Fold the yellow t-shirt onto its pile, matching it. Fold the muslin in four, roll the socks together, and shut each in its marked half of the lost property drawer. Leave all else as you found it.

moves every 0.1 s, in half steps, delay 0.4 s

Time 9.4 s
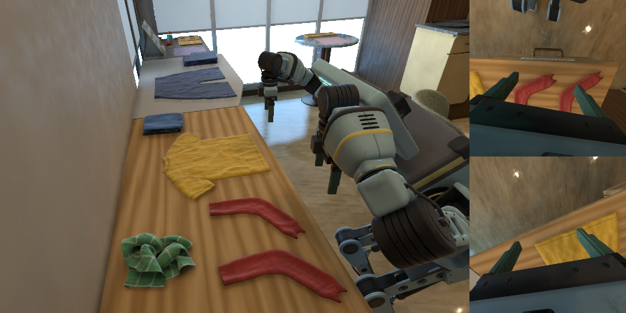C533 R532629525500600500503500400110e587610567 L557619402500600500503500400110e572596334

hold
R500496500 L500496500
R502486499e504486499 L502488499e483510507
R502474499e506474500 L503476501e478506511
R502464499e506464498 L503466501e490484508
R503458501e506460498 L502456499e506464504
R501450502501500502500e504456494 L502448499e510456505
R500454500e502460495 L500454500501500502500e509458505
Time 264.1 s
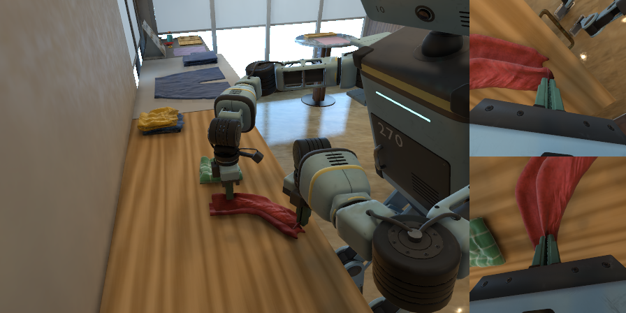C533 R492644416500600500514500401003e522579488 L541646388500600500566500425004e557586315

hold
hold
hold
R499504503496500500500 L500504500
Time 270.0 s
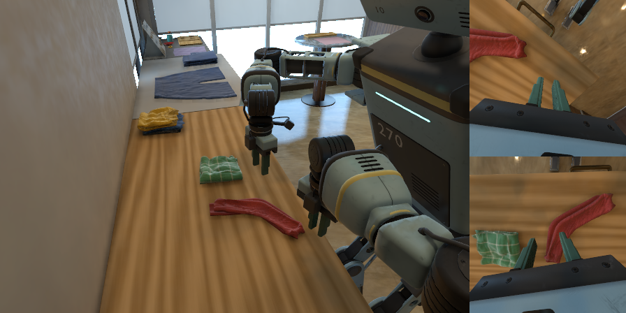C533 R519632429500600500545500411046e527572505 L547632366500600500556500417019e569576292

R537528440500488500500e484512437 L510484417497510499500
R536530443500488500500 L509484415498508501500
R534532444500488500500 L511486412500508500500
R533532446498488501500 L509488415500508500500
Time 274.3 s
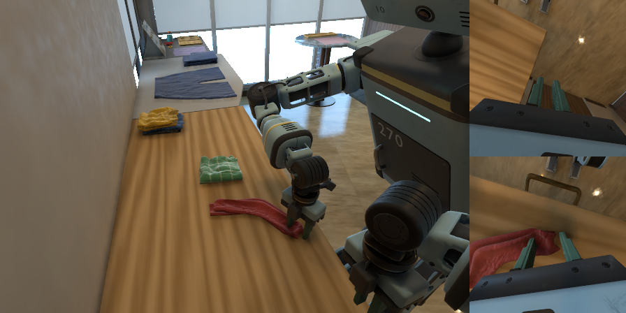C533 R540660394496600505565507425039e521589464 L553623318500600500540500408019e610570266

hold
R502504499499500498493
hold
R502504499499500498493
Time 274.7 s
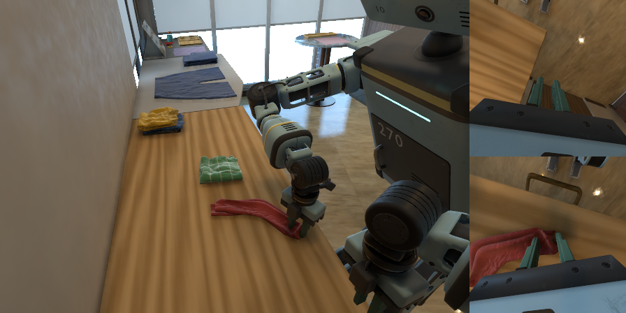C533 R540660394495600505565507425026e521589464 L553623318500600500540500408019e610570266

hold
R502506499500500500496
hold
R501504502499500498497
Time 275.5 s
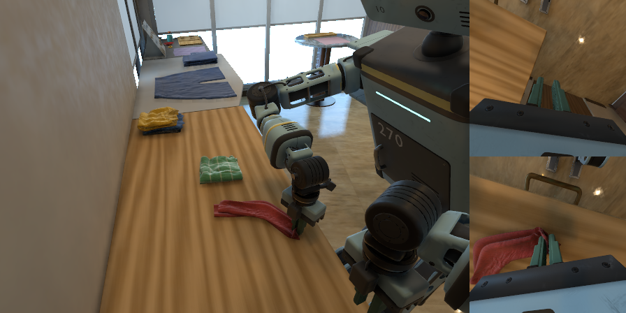C533 R540659394495600505565507424004e521589464 L553623318500600500540500408019e610570266

hold
R501506502
R501506502500498500504
hold
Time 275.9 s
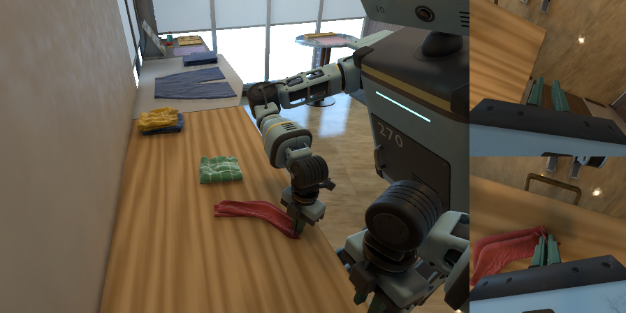C533 R540659394496600505565506424004e521589464 L553623318500600500540500408019e610570266

hold
R500504500
hold
hold
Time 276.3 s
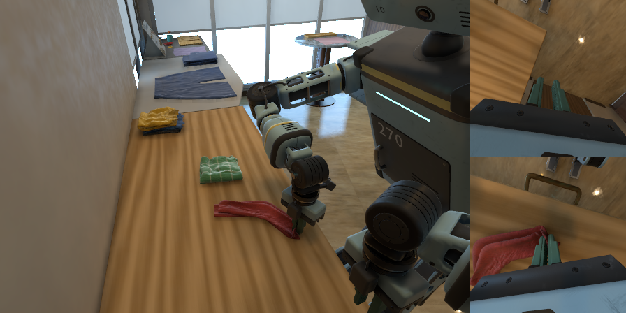C533 R540659394495600505565507425004e521589464 L553623318500600500540500408019e610570266

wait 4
R500496500497500497500
R499492503493500492500
R498486505487502488500
R498480505483502485500
R496478506483500485500
R495478504483500483500
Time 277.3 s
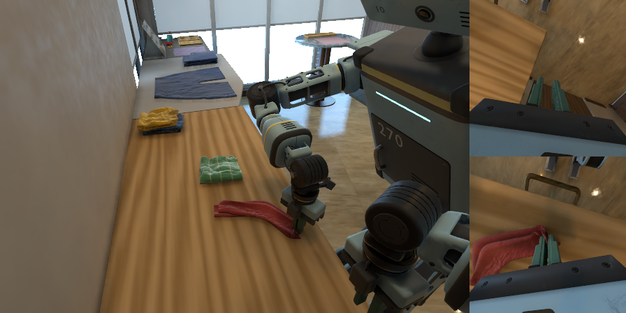C533 R540659394498600502566503425004e521589466 L553623318500600500540500408019e610570266

R494482507481500484500
R494486507481500484500
R494486507481500484500
R493488509481500484500
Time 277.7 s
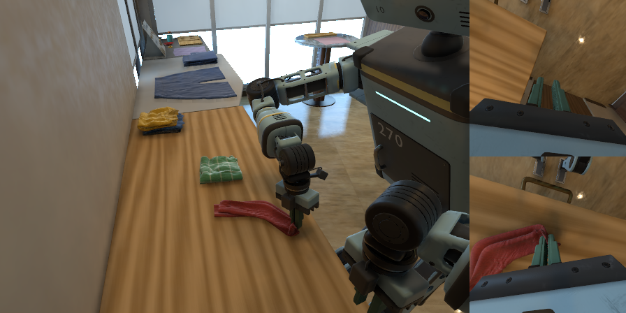C533 R540655396508599492565489425004e521589474 L553623318500600500540500408019e610570266

R492488512481500484500
R489488511481500484500
R493490509486500486500
R494492507490500491500
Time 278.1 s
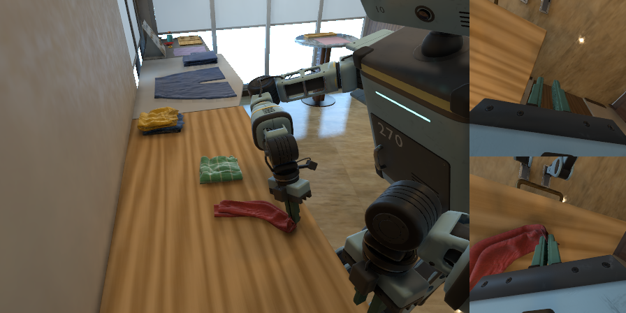C533 R538651397520595477562470428004e523590485 L553623318500600500540500408019e610570266

R497496503494500496500
hold
hold
R497502503496500495500
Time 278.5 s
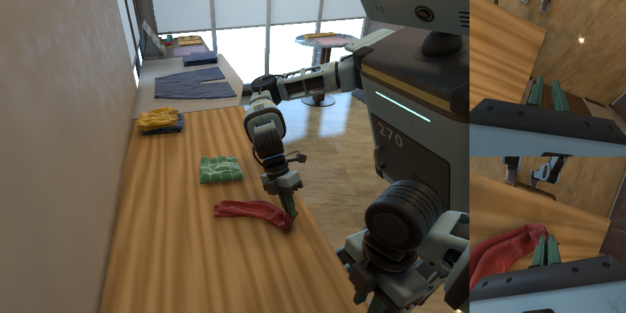C533 R536648399530589465558454433004e527592495 L553623318500600500540500408019e610570266

R494502507490500491500
R490502513484500487500
R488502513481500484500
R486504514480502482500
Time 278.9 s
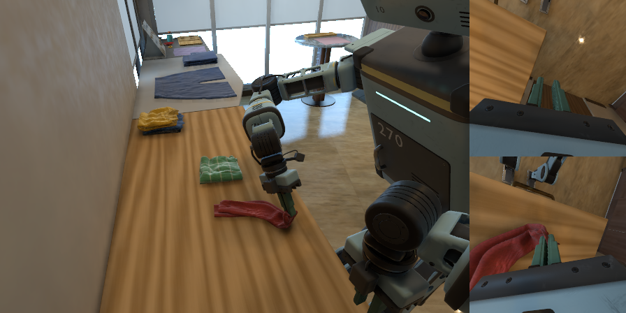C533 R536648399531588464558453433004e527593496 L553623318500600500540500408019e610570266

R488506513480502482500
R490510513483500485500
R493516509487500488500e511514511
R495520509490500491500
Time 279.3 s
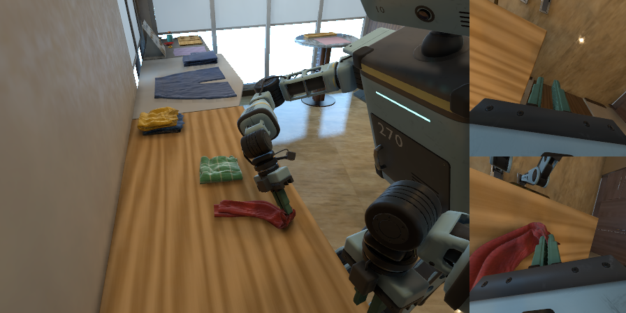C533 R534649402540579454552439440004e530596501 L553623318500600500540500408019e610570266

R494522507491500493500
R496520506493500494500
R499514503494500496500
hold
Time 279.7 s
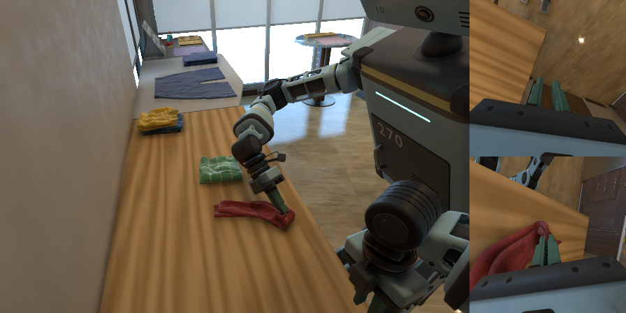C533 R532652405548568444544427448004e534601506 L553623318500600500540500408019e610570266

hold
R500500500
hold
R500500500502500499532
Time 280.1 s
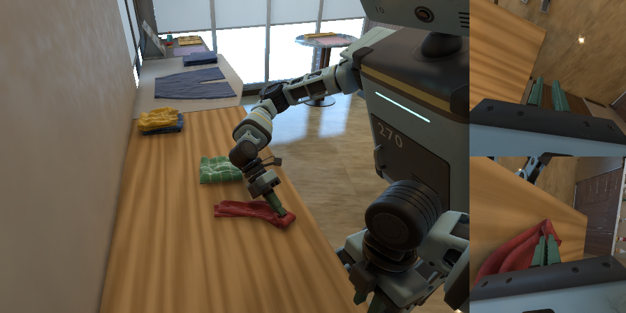C533 R531655405550564442541423451004e536603506 L553623318500600500540500408019e610570266

R499496503503500503500
R495492504507498506500
R495488504507498506500
R495492504507500506500
R497494503
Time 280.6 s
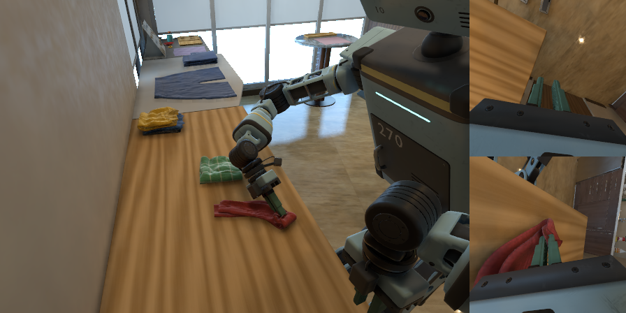C533 R531655405550564442541424451018e536603506 L553623318500600500540500408019e610570266

R499498503503500501500
hold
hold
hold
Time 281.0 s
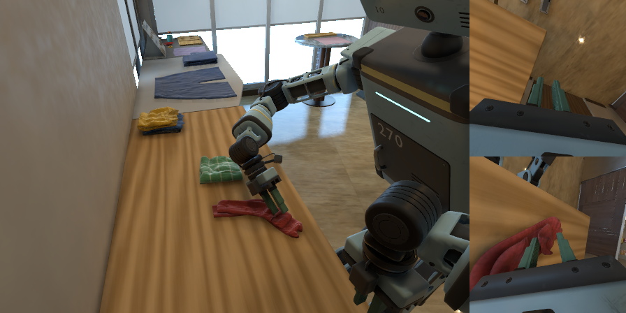C533 R530653406547569445545428448036e535600506 L553623318500600500540500408019e610570266

hold
R502498499
hold
hold
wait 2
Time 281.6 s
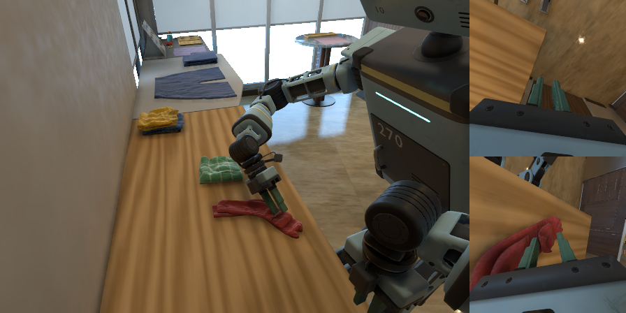C533 R530653407547570446545428447036e534600506 L553623318500600500540500408019e610570266

R500494500503500501496 L489500504502496495493
R499488498504500505500 L474502510506494489500
R497482499507500508500 L460502518511490483495
R498480501510500509500 L452504525514486480500
R498480501510500509500 L450506532515484479497
R500482500510500509500 L453506538515484477500
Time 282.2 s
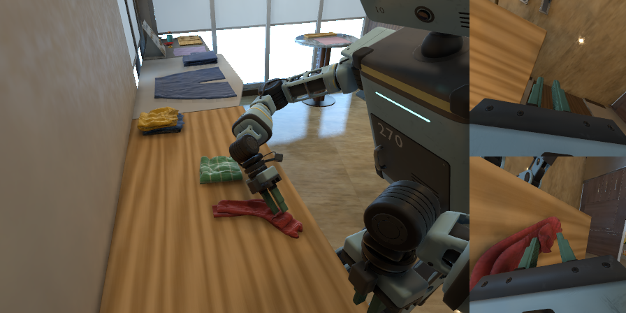C533 R530652406547570446546429447031e534600506 L553623318501600500541500409013e609571266

R500482500510500509500 L456508541513484478500
R500484500510500509500 L457510545513484478500
R500488500510500509500 L463510547515484477500
R500492500510500509500 L468510549515486479500e451512539
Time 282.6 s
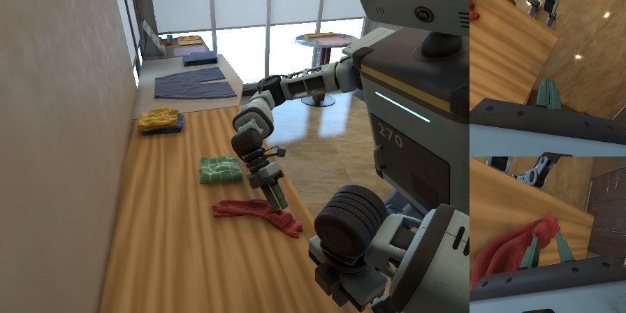C533 R530648406542576451550436442032e532596506 L543624323515598511549502413000e596572271

R500496500513500510500 L474512553515486479500e458512536
R501498497516500513500e484478481 L477512556516486481500
R504500494519500516500 L479516562518486480500
R506500489521500520500 L481516567521488481500
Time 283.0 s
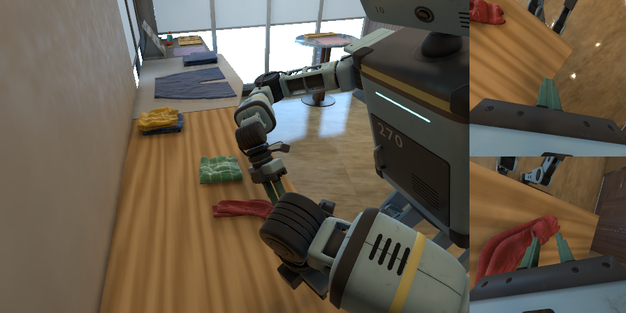C533 R530644406536583458555445437032e530591504 L533626334532591525561501421000e580576282

R514504486523500519500 L484522573521490481500
R516504481523500519500 L485524577519490484500
R519506477522500517500 L486524579519490484500
R521508477519500516500 L488524578518490485500
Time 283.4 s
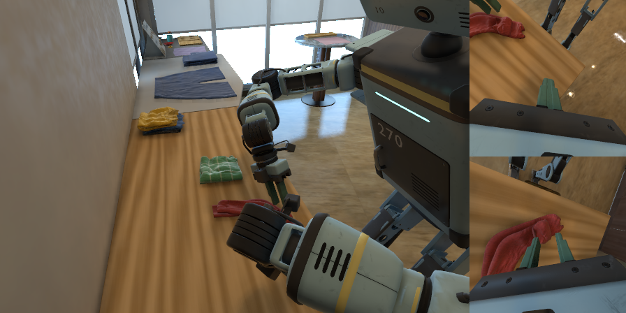C533 R530644406526591469560459431032e526587498 L527629347542581540569500427000e571582290

R521508477519500516500 L491526575516490485500
R522510474519500516500 L491526576516490485500
R522510474517500515500 L493526576516492487500
R523512476516500513500e496490431 L495526575515492488500
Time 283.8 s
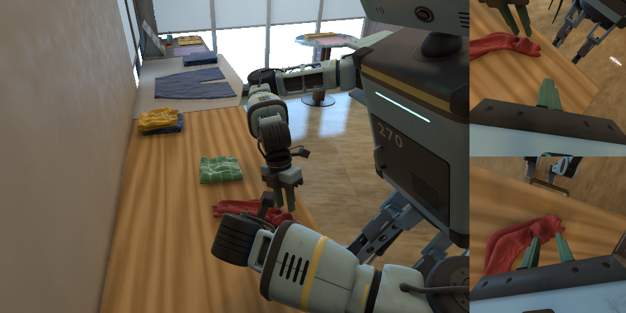C533 R534645401513598485564480426032e522584485 L524634364549568555574501433000e565590301

R516510481513500510500 L496522560511494489500
R511508485509500507500 L497516542508496493500
R508504493504498505500 L500510522
R503500497 L499500509502498499500
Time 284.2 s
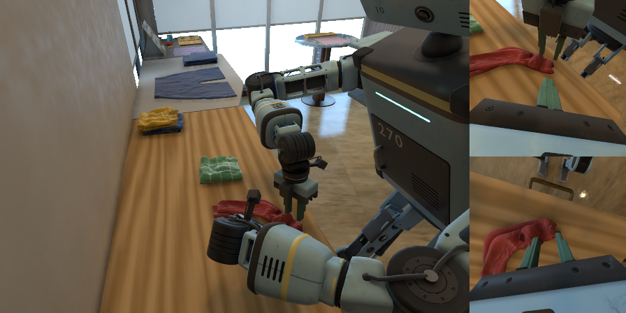C533 R538647397503600497565496424032e520584474 L522639378551557564578501437000e562596309

R500500500500500500500 L500498500
hold
R500502500
R498510501
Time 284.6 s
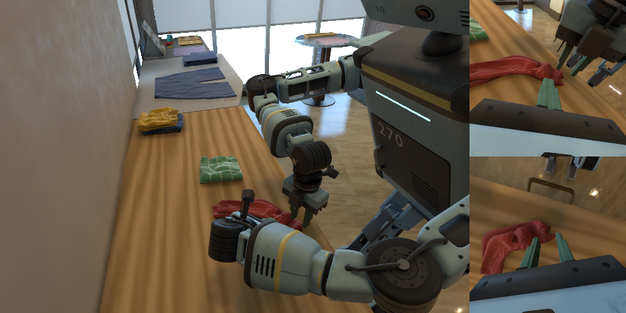C533 R541649393496600504565505425032e520582464 L522642388552550569580500440000e561600317

R499520503499500498500
R498532505
R498538505499502498500
R498536505
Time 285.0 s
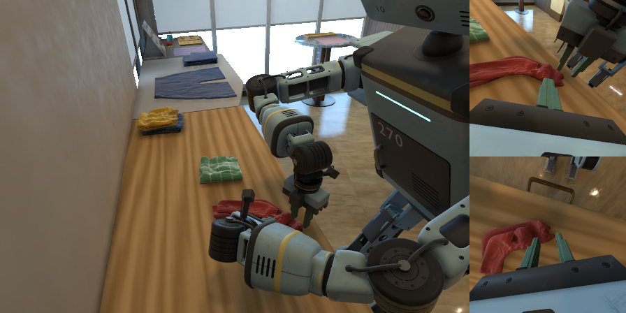C533 R541649393496600504565505424032e520583464 L522642388552550569580500440000e561600316

R499526503499500498500
R498514501
hold
hold
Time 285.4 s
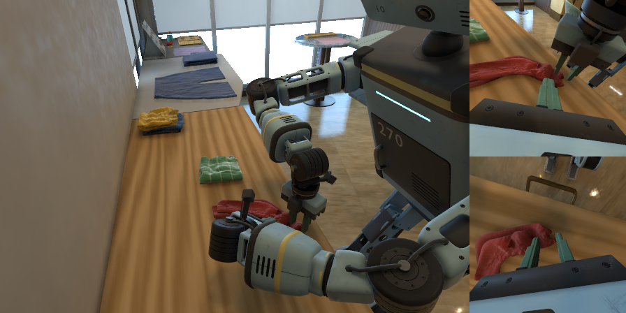C533 R541656394498600503565504424032e521588466 L522642388552550569580500440000e561600316

hold
hold
R500502500
R500504500
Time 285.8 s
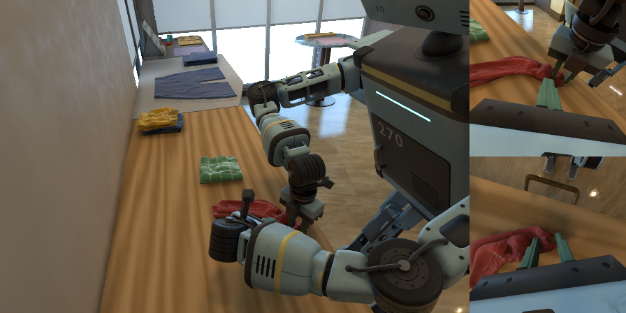C533 R540659394498600503565503424032e521589466 L522642388552550569580500440000e561600316

R501506502
R502506499
R500506500
R500506500
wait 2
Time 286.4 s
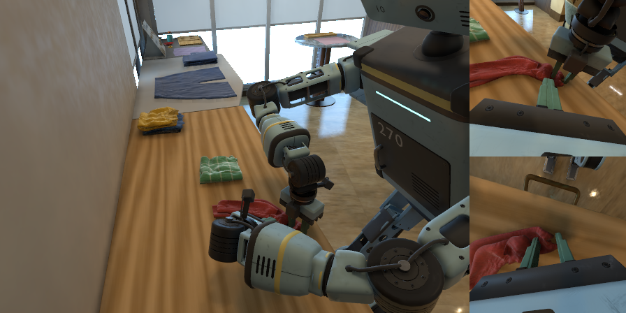C533 R540660395498600503565504424032e522589466 L522642388552550569580500440000e561600316

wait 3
R500506500500500500493
hold
R500504500
R501504502499500498493
hold
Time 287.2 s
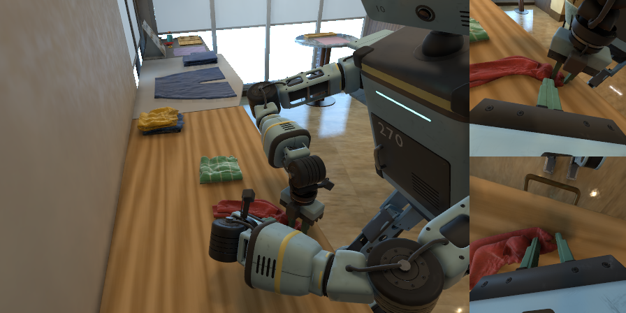C533 R540660394498600503565504424031e522589466 L522642388552550569580500440000e561600316

R502506499499500498493
hold
R502504499500500500496
hold
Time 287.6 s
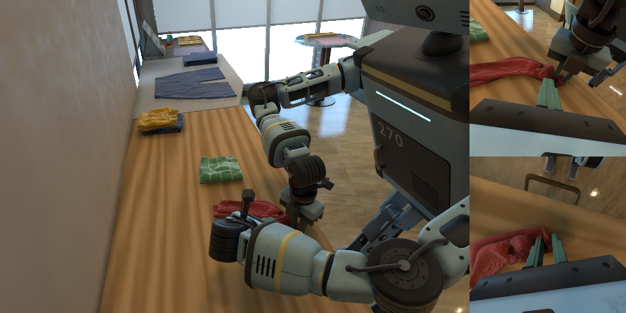C533 R540660395498600503565504424018e522589466 L522642388552550569580500440000e561600316

R500506500500500500497
hold
hold
R502504499
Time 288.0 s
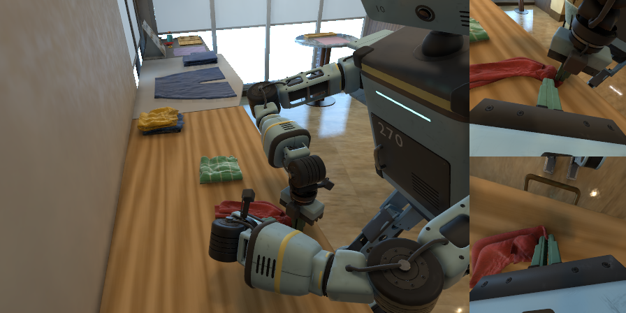C533 R540660394498600503565504424005e522589466 L522642388552550569580500440000e561600316

hold
R501504502499500498504
hold
R500506500
